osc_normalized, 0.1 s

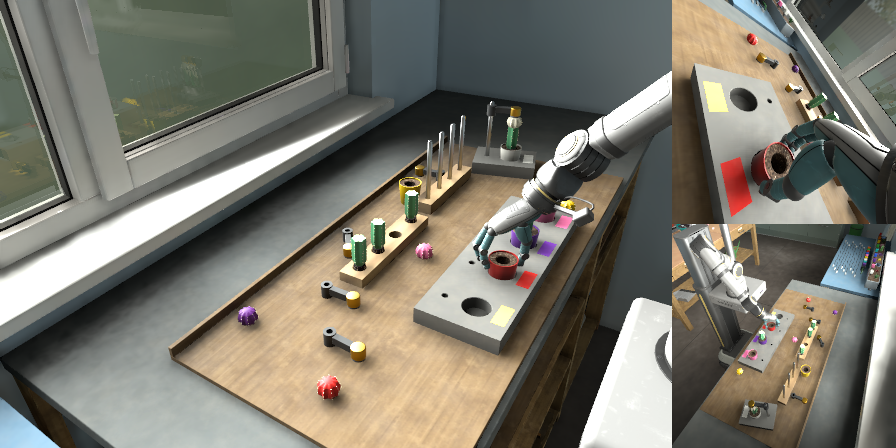R 382 -149 62, -1 -3 -100, 87 50 -2, 42, tips 13 11 105, 20 66 105, 5 66 105. Base. Camera 149 635 615, 51 -69 -52, -82 -57 -5

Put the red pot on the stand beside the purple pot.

[0.003, 0.003, 0.004, 0.000, 0.000, 0.000, -0.09, 0.001, -0.027, 0.000, -0.001, 0.014, 0.001, 0.000, 0.022, 0.000, 0.000, 0.000, 0.000]
